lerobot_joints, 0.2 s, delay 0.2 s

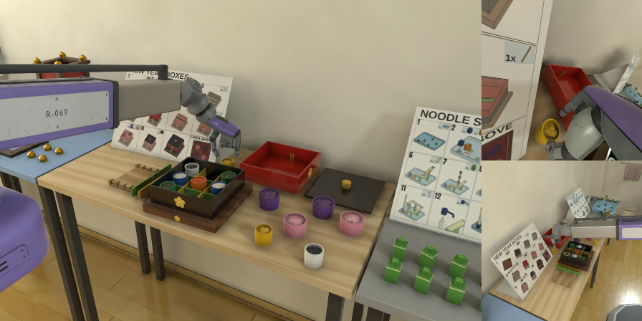R joints -5 77 238 -36 -63 74, 820 -25 70, -1 0 -100, 54 -84 -1, 26, tips 15 16 122, 15 78 123, 6 36 87, -9 32 78, -18 32 70. Torso joints 691. Base. Camera -168 -598 619, 79 42 -45, 47 -88 0
{"j1.pos": -4.8, "j2.pos": 77.2, "j3.pos": 238.1, "j4.pos": -36.1, "j5.pos": -63.4, "j6.pos": 74.4, "grip.pos": 27, "thumb_x.pos": 15.2, "thumb_y.pos": 16.4, "thumb_z.pos": 122.3, "index_x.pos": 15.4, "index_y.pos": 77.9, "index_z.pos": 123.3, "middle_x.pos": 5.8, "middle_y.pos": 36.0, "middle_z.pos": 86.9, "ring_x.pos": -9.0, "ring_y.pos": 31.6, "ring_z.pos": 78.2, "little_x.pos": -18.3, "little_y.pos": 32.3, "little_z.pos": 69.8, "t1.pos": 690.6, "forward.pos": 0.0, "left.pos": 0.0, "turn_left.pos": 0.0}

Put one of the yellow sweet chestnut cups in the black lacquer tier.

{"j1.pos": -4.8, "j2.pos": 75.9, "j3.pos": 242.1, "j4.pos": -36.5, "j5.pos": -62.3, "j6.pos": 75.3, "grip.pos": 32, "thumb_x.pos": 15.2, "thumb_y.pos": 13.4, "thumb_z.pos": 122.3, "index_x.pos": 15.4, "index_y.pos": 81.9, "index_z.pos": 123.3, "middle_x.pos": 5.8, "middle_y.pos": 35.9, "middle_z.pos": 86.9, "ring_x.pos": -9.1, "ring_y.pos": 31.6, "ring_z.pos": 77.8, "little_x.pos": -18.1, "little_y.pos": 32.5, "little_z.pos": 70.2, "t1.pos": 690.6, "forward.pos": 0.0, "left.pos": 0.2, "turn_left.pos": 0.0}
